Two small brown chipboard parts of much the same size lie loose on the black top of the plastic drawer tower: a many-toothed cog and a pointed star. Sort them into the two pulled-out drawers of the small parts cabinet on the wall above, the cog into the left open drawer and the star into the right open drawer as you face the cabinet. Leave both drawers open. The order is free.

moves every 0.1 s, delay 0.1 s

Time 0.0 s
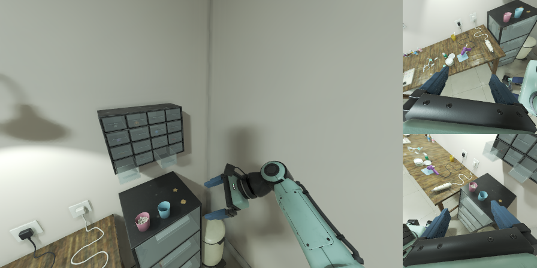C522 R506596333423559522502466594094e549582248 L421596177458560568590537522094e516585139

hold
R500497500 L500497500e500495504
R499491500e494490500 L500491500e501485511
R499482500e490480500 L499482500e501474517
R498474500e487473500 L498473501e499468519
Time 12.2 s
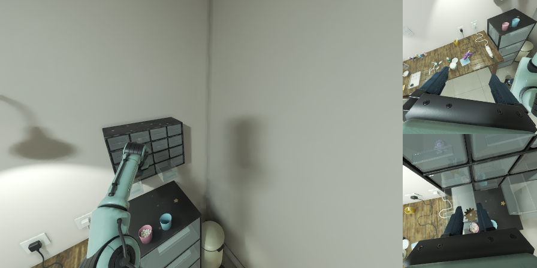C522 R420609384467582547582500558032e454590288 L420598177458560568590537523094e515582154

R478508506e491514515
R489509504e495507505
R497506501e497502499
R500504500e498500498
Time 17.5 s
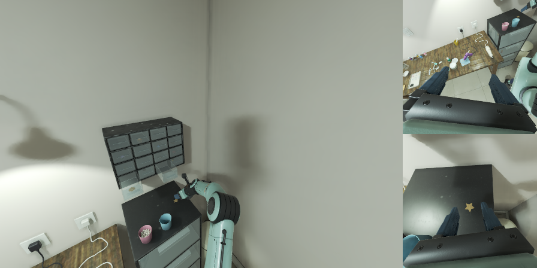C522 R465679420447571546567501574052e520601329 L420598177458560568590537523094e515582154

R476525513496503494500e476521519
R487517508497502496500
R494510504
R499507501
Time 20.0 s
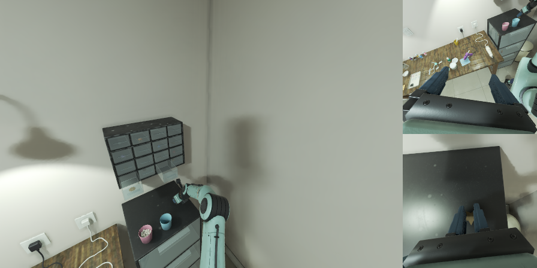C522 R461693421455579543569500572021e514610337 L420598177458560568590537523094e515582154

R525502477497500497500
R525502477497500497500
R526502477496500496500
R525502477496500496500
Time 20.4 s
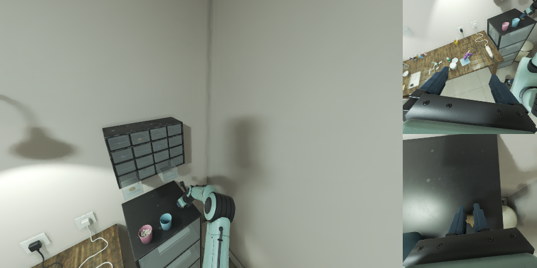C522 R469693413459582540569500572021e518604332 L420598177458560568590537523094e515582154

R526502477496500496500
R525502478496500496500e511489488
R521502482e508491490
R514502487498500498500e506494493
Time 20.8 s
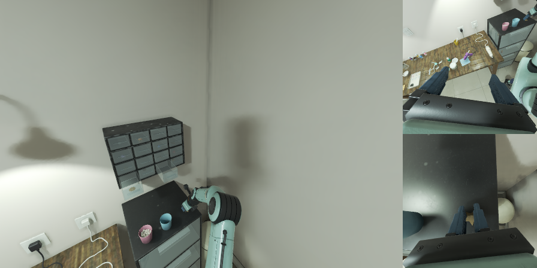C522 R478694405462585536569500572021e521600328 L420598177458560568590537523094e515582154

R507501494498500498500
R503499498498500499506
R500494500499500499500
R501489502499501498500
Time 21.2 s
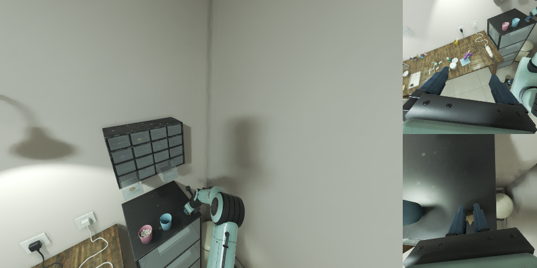C522 R481694402464587534569500572027e522598326 L420598177458560568590537523094e516582154

R500490500496503495500
R501494498492506492523
R502498497489509490500e476498503
R503499497487511488500
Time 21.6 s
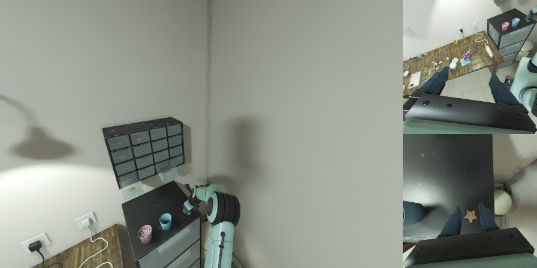C522 R481691402469590531572500570050e517596325 L420598177458560568590537523094e515582154

R505500497485512487500e486508510
R505499497485512487500e491513514
R505500496485512488500e495517517
R504500497485511489500e490518516
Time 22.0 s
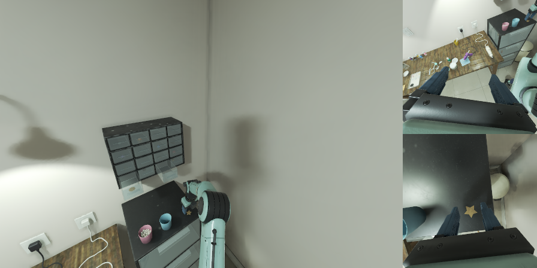C522 R482691401487598517581501559050e511598328 L420598177458560568590537523094e515582154

R504500497487509492500e486515513
R504501498490506494500e485511510
R502503498e491507506
R500505499
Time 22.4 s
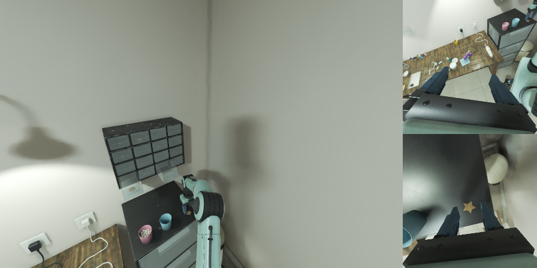C522 R484691399498600501587501549050e507603333 L420598177458560568590537523094e515582154

R500505499
R501503500500500500500
hold
hold
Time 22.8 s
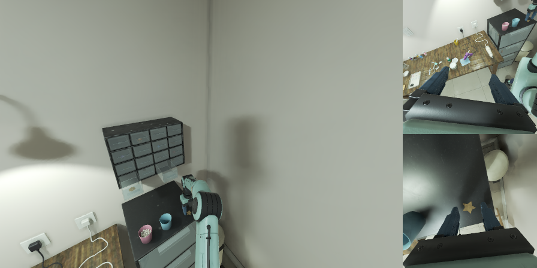C522 R484692399500600500588501548050e506604334 L420598177458560568590537523094e515582154

hold
hold
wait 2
R499500500500498500497
R498501499500495499500
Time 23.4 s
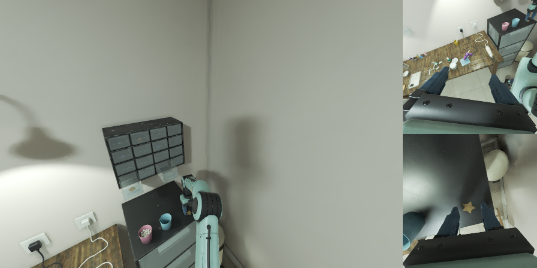C522 R484692399500600500588501548050e507605334 L420598177458560568590537523094e515582154

R498501499500492499497e505503502
R499501499500489500500
R500500500500487500497e512505503
R500501500500487500500
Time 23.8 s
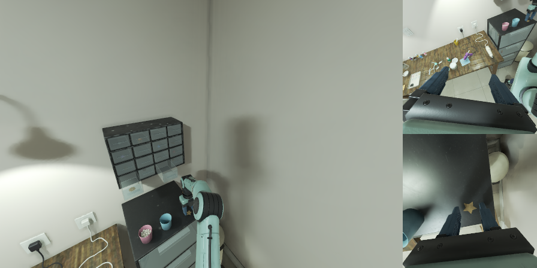C522 R484692399500600499583500556044e508605334 L420598177458560568590537523094e515582154

R499501500500487500500e512506503
R499501499500487500500
R499502499500487500500
R499502499500487500500
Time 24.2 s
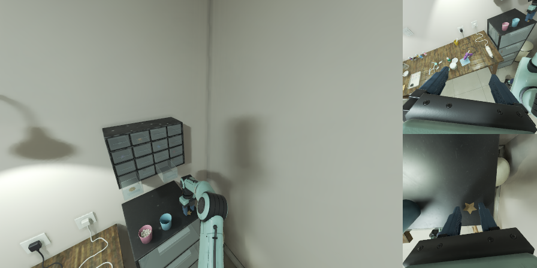C522 R484693399500600500573500569041e512607335 L420598177458560568590537523094e515582154

R499504499500489500500
R500505499500492500500
R500505500
R500504500500498500500
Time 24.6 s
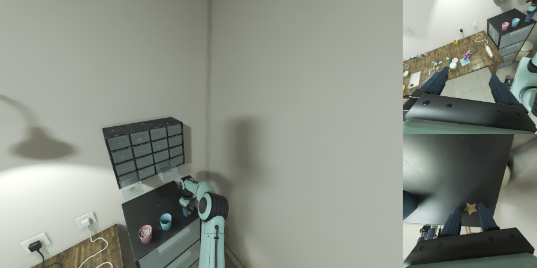C522 R483694398501600500562500578041e513608336 L420598177458560568590537523094e515582154

R500504500
R500504500
hold
hold
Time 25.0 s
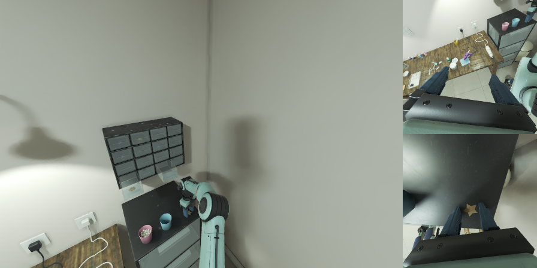C522 R483696398501600500561500579041e513608336 L420598177458560568590537523094e515582154

R500501500500500500497
hold
R500501500500500500497
hold
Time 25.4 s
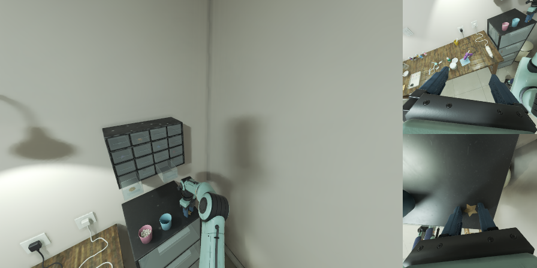C522 R483696398501600500561500579038e513608336 L420598177458560568590537523094e515582154

R500501500500500500497
hold
R500501500500500500497
hold
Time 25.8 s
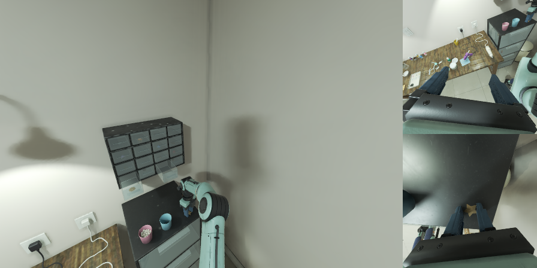C522 R483696398500600500561500579032e513608336 L420598177458560568590537523094e515582154

R500501500500500500497
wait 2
R500497500501501502500
R500491500503501505500
R500481500507502509500
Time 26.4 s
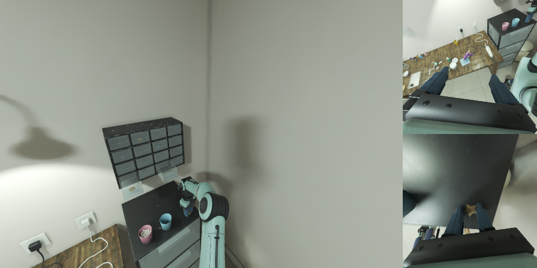C522 R483695398499600501561500579031e513608336 L420598177458560568590537523094e515582154

R500472499509503512500
R500464498511504514500
R499458497513504516500
R497450497513504517500
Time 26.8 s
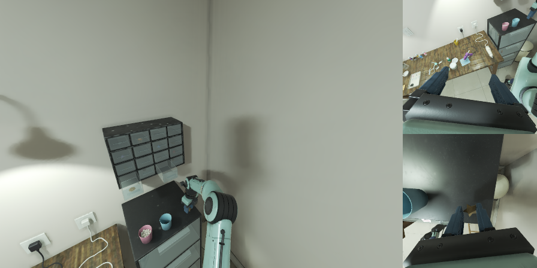C522 R483685398485598513564500577031e517599328 L420598177458560568590537523094e515582154

R496444497513505516500
R493441498511505513500
R491441498509504510500
R488442498506503508500
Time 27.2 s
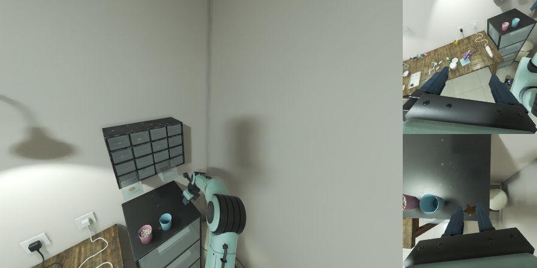C522 R481665397469590530569500573031e518586313 L420598177458560568590537523094e515582154

R487442498505503506500e493485475
R487441498505504506500e505490479
R488438498505504506500e514494482
R487435499505504506500e512496486
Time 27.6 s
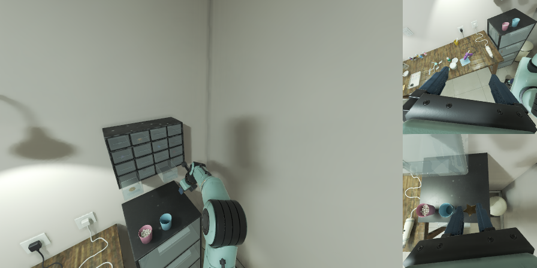C522 R477644396464585538572500570031e514580303 L420598177458560568590537523094e515582154

R485435501505504505500e505497490
R481438505504504504500e494497497
R477443511504505504500
R469454520504505504500
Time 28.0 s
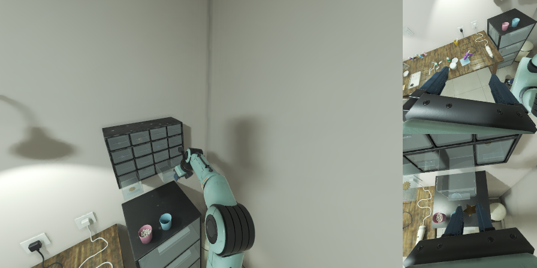C522 R471621397461580545575500566031e516579299 L420598177458560568590537523094e515582154

R463468529504505503500
R459483534504504503500
R459495536504504503500
R467509531
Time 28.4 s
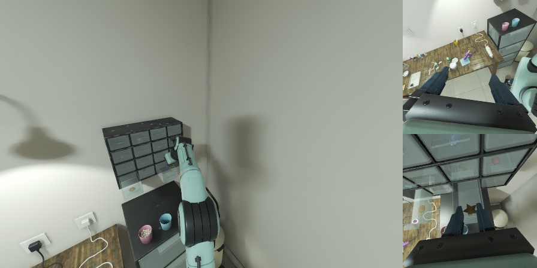C522 R458610407460577550579501561031e499580305 L420598177458560568590537523094e515582154

R479520522501503500500
R491527513498502498500
R497531506496501497500
R499532503495500496500
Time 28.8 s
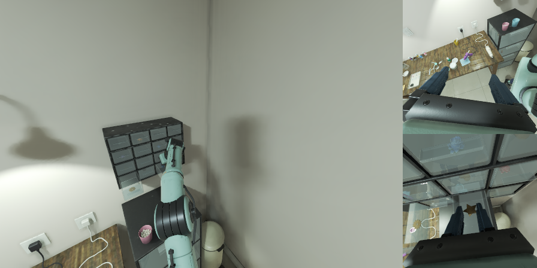C522 R451617415463577551581500559031e484586311 L420598177458560568590537523094e515582154

R498530501495500496500
R498526501495500496500
R499522501496500497509
R500515501497500498500
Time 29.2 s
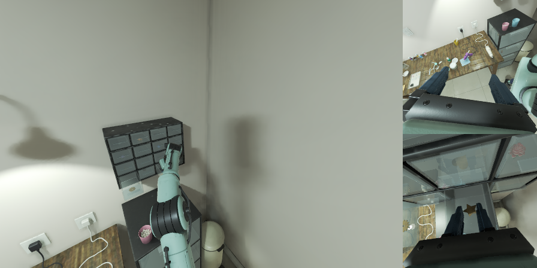C522 R450627416466582546581500559031e480589314 L420598177458560568590537523094e515582154

hold
R500502500
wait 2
R500492499502500501500
R501483499503500502500
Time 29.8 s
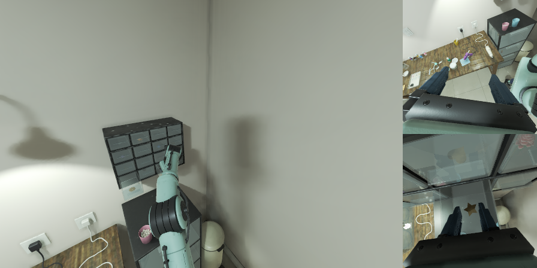C522 R450630416467583545581500559040e479591316 L420598177458560568590537523094e515582154

R502468498506500504500
R502459498507500506500
R503456497507500506500
R504461494505499504500
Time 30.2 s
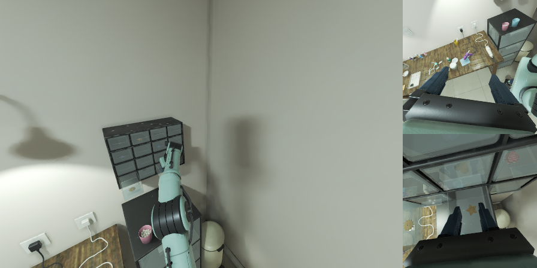C522 R451621415464579550581500559040e482587313 L420598177458560568590537523094e515582154

R510469485503496502500
R518477475501494500500
R525485466499491499500
R528492463498490499500
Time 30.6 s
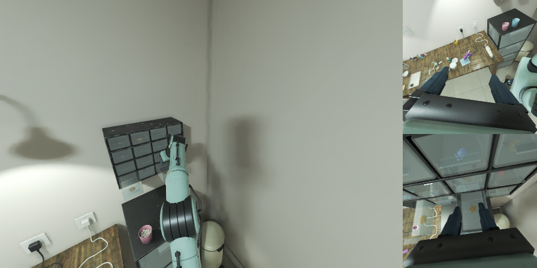C522 R454609410459575552579500562040e490582308 L420598177458560568590537522094e516582154

R524497469498491499500
R517499477499494499500
R509500487499497499500
hold
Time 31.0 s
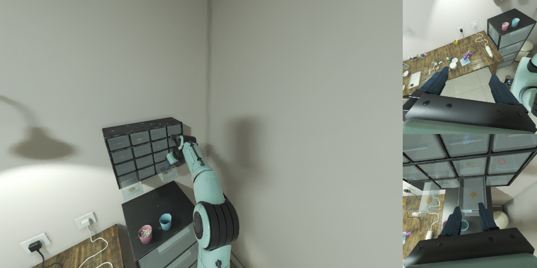C522 R462606399455576546572500570040e510579302 L420598177458560568590537523094e515582154

hold
hold
hold
hold
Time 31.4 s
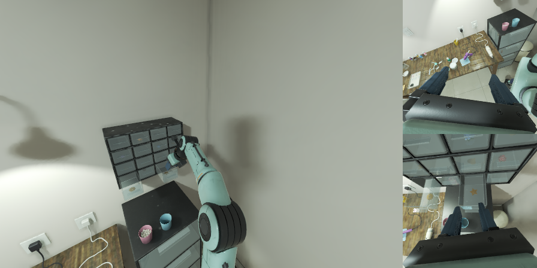C522 R463606398455577545571500570040e513579302 L420598177458560568590537523094e515582154

hold
hold
hold
hold
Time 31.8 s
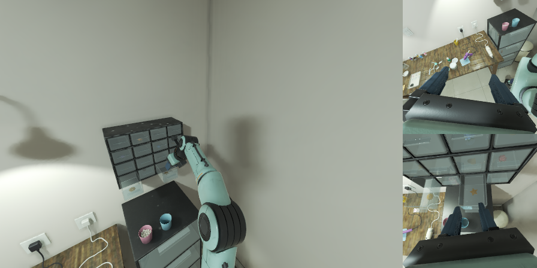C522 R463606398455577545571500570040e513579302 L420598177458560568590537523094e515582154

hold
hold
hold
hold
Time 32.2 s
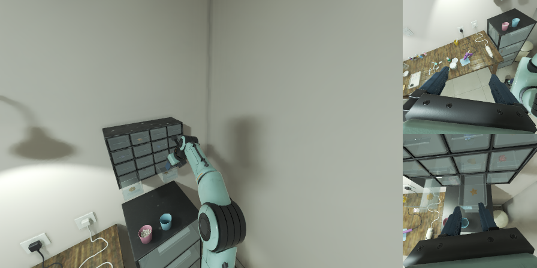C522 R463606398455577545571500570040e512579302 L420598177458560568590537523094e515582154

done
